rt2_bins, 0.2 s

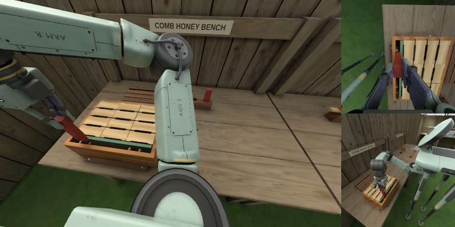R 396 370 247, 1 0 -100, 100 0 1, 19. Base. Head 8 49. Camera 234 11 519, 65 9 -75, 14 -99 0

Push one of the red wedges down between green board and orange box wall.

0 128 128 121 128 128 128 236 128 128 128 128 128
